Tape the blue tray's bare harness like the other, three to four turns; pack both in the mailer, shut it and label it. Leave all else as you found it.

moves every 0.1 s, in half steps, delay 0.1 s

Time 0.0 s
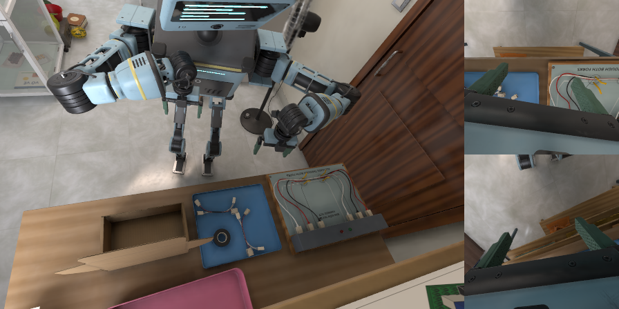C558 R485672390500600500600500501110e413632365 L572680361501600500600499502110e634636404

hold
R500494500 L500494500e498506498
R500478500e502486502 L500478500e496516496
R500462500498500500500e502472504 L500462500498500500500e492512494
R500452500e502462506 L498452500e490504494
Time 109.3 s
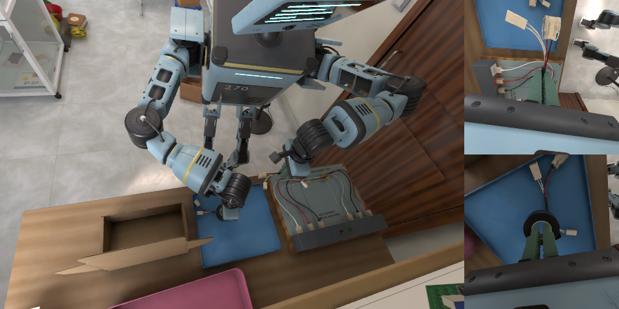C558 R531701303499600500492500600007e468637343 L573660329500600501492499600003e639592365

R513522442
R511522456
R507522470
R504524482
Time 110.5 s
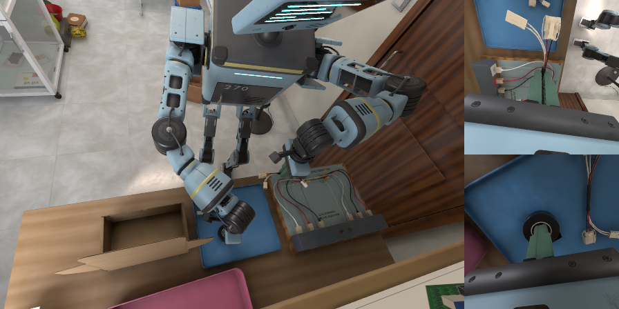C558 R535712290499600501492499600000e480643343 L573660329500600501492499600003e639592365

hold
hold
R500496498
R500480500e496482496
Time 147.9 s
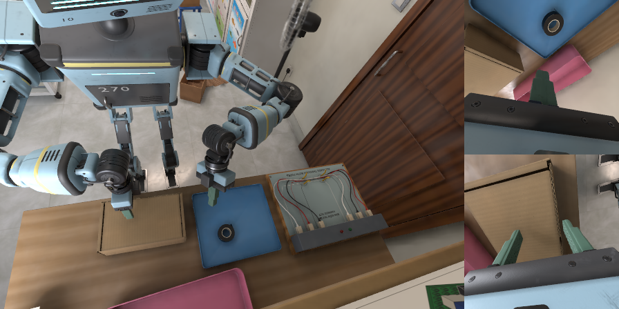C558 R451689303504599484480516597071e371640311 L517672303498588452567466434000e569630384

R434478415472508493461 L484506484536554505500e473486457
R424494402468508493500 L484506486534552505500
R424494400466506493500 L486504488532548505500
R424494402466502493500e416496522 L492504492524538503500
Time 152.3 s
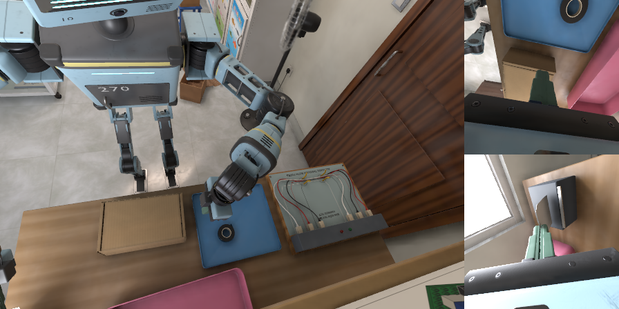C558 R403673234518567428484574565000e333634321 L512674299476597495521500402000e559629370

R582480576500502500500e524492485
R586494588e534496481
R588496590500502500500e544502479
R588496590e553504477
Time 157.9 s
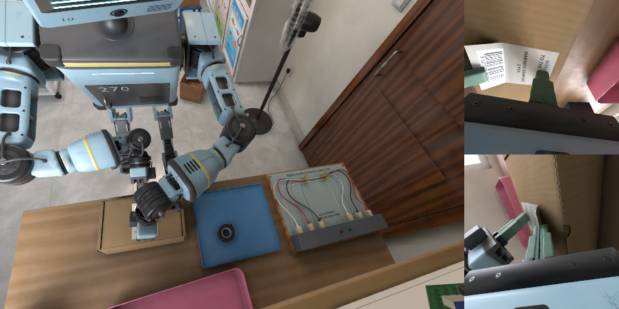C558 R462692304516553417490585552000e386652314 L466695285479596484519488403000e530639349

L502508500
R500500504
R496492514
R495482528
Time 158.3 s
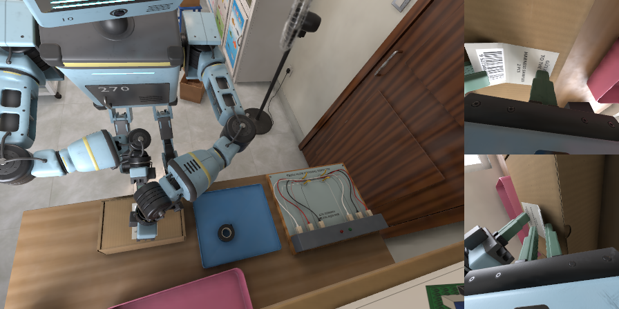C558 R462692305516553417490585552014e386652314 L466696285478596484519488403000e530639350

R493474534
R489470534500500500540
R475460529500500500540
R458450521500500500540e490438482 L502506500
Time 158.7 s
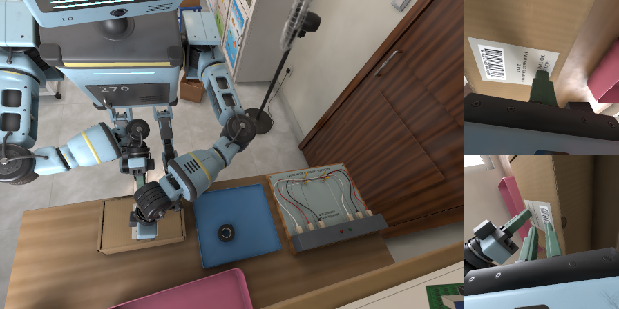C558 R460685312516553417490585552022e387651314 L466696285478596484519488403000e530639350

R444438515500500500530e485386472 L502498500
R438432511e477376479 L502488502
R448444509500502502500e478406489 L498480516
R462462507e482442496 L493482530
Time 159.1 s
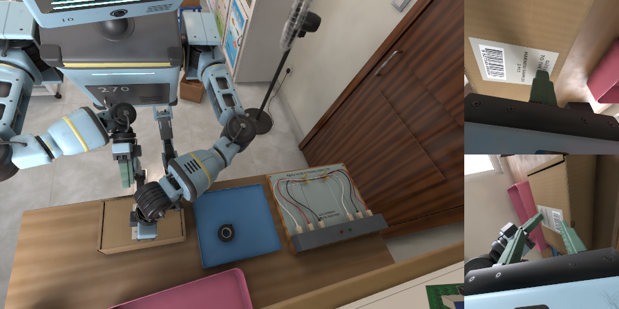C558 R448672315517553417490585552059e382628310 L466694286479596484519488403000e531637350

R480482502e488474498 L493498538
L495510536
L497518522
L500518506
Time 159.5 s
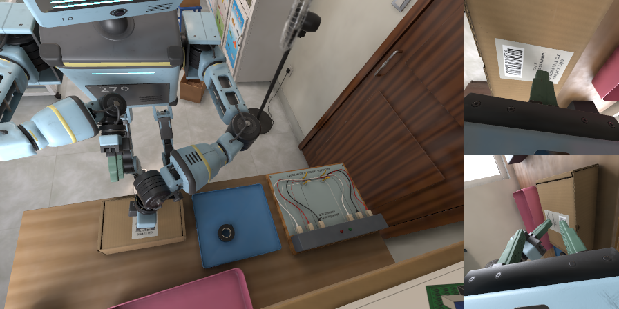C558 R445669316516553417489585552059e381625309 L465694293479596484519488403000e535638352

L500516502
L500512500
L500508500502500500500
hold
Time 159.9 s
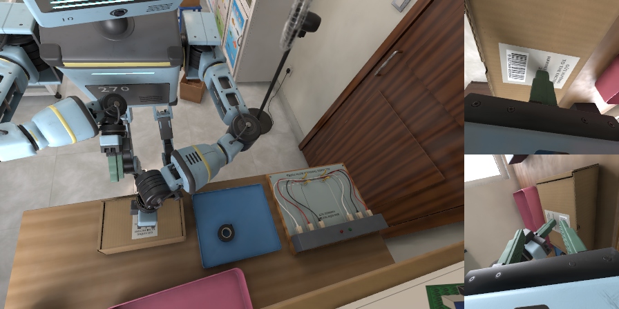C558 R445668316516553417490585552059e381625309 L465696294479596483519487403000e535639352

hold
hold
L500498502
L498486504
L496480518
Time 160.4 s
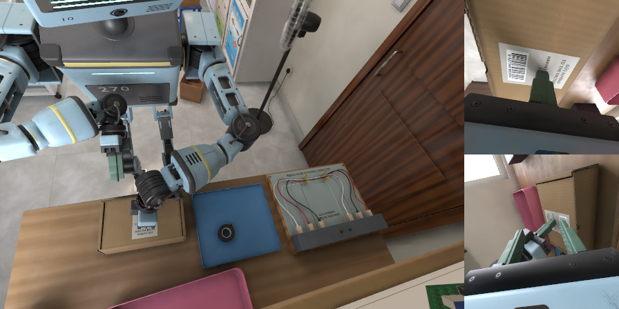C558 R445669316516553417490585552059e381625309 L465695294479596484519488402000e535639352

L493484534
L493498542
L493510540
L497518526
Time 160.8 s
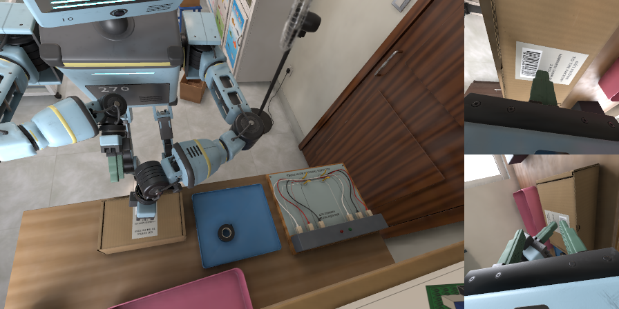C558 R445669316516553417490585552059e381625309 L463693301479596484519488403000e538639354

R500500500 L498520508
L500516500
L500512500
L500510500
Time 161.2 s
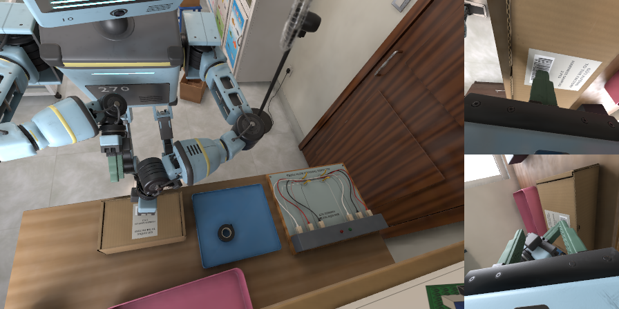C558 R445668316516553417490585552059e381625309 L463696303479596484519488403000e538640354

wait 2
L500508500
L500500500e500492498
L500488500
L500472500
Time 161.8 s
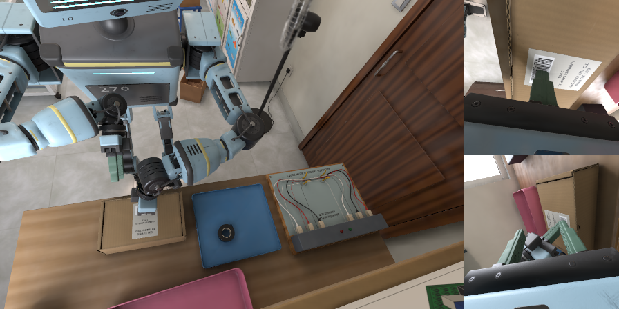C558 R445669316516553417490585552059e381625309 L463696303479596484519488403000e538639354

L502458502500502500540
L516448512498506498540
L535436523498510496540
L555432537500510496538
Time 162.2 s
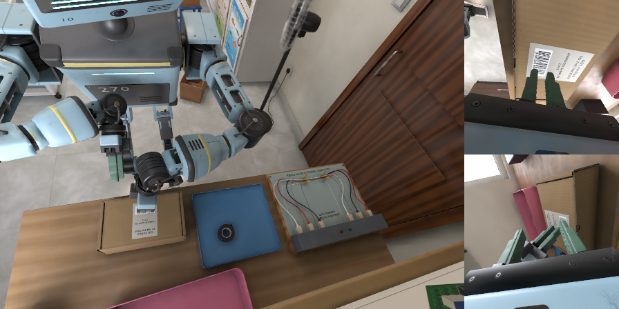C558 R445669316516553417490585552059e381625309 L465686305479596484516487402029e542633355

L565432545e561460541
L563438543502498500500
L555446537502494502500
L539460527502492504500
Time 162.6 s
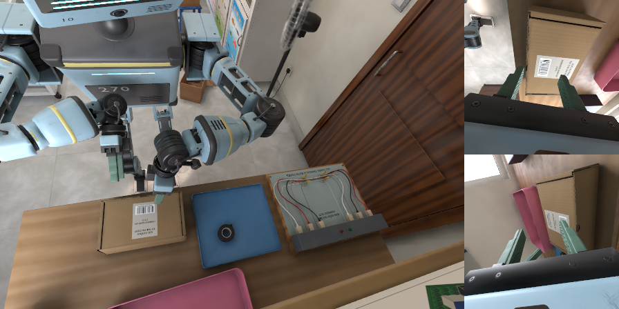C558 R445669316516553417489585552059e381625309 L478672314480597484514487402060e554626364

L526474517502492504500
L514488508
hold
L500500500
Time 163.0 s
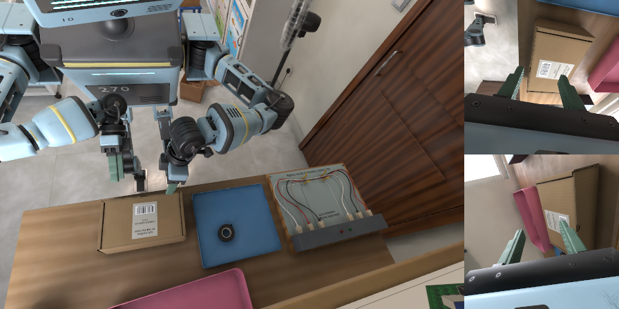C558 R445669316516553417490585552059e381625309 L483667317478596484518488402060e558625368

hold
R502504502502500500500
R506520506508500502500e506496500
R510542512514498504500e516488502
R518566520522496505500e526482503
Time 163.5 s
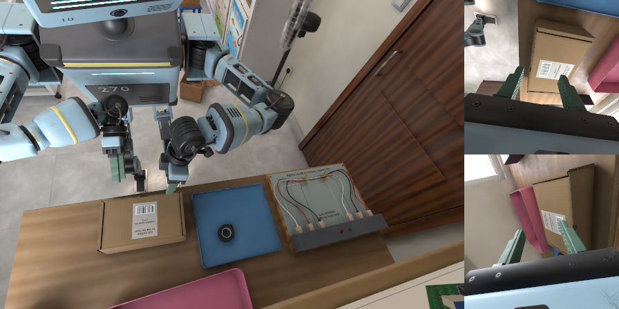C558 R446673317516558420488582556059e383624310 L483667317478596484518488402060e558625368

R523586525528496505500e534484505
R525594527532498505500e528510503 L500500500
R525596529532496507500e518540502
R525592529532496507500e512554504
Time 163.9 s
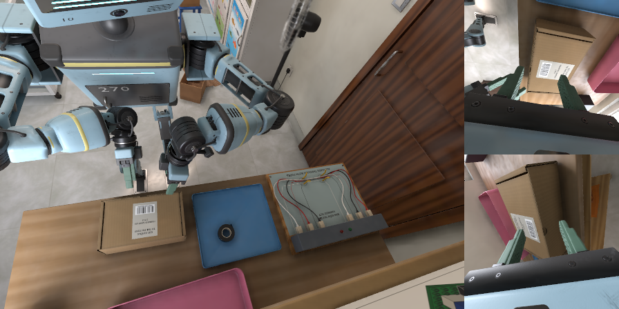C558 R451693323514574435483567572059e389626310 L483667317478596485518488402060e558625368

R523582525528496505500e508550504
R518562510522498503500
R516540492514498502500
R513518476
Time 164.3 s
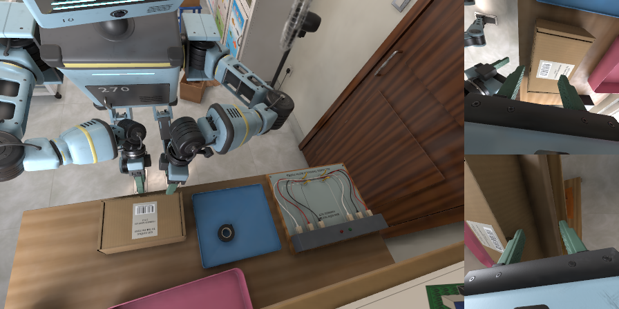C558 R456707325512584448480554582059e390634311 L483667317478596484518488402060e558625368

R509506468502498500500
R509500464
R509500462500500500500
R509500464
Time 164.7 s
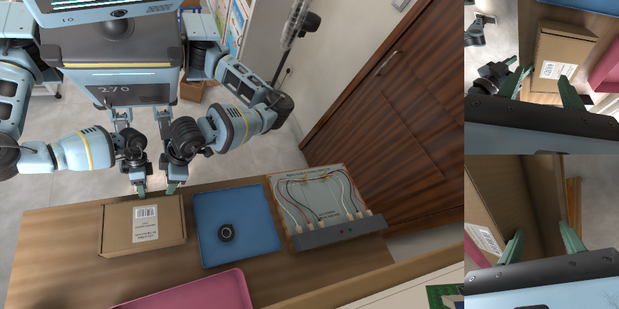C558 R458707318513585449479553582059e387634310 L483667317478596484518488402060e558625368

R507496472
R500484498
R495466522e504478500
R491444536e506464500
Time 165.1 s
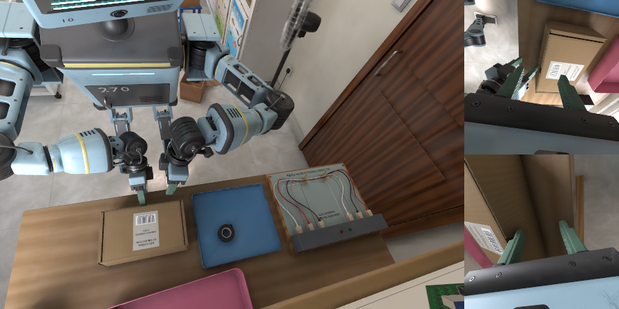C558 R458704316513585449479553582059e387631310 L483667317478596484518488402060e558625368

R491428536e504456500
R493412530
R494406520
R496422512
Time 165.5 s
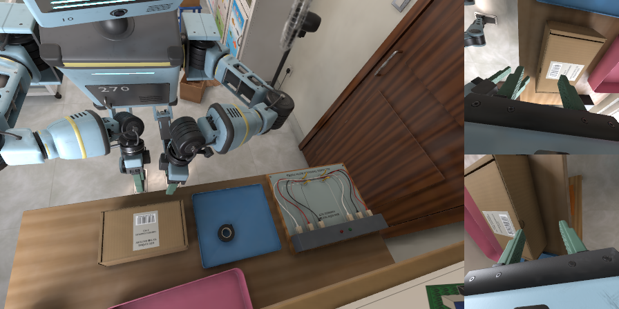C558 R457686323513585449479553582059e386621310 L483667317478596484518488402060e558625368

R498448508
R500474504
hold
R500500500
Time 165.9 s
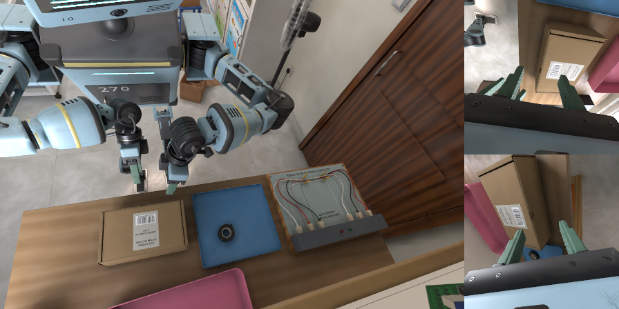C558 R456678324513585449479552583059e386617310 L483667317478596484518488402060e558625368

hold
hold
hold
hold
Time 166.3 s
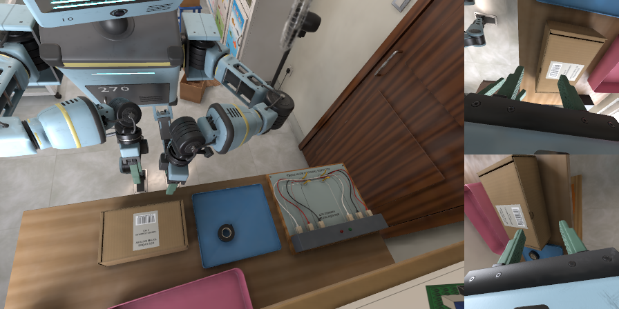C558 R456679324513585449479553583059e386617310 L483667317478596484518488402060e558625368

hold
hold
hold
hold
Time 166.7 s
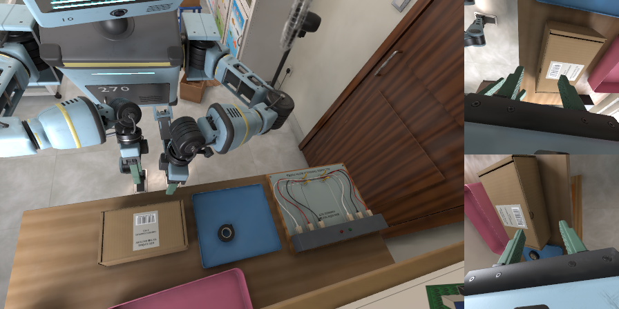C558 R456679324513585449479553583059e386617310 L483667317478596484518488402060e558625368

done
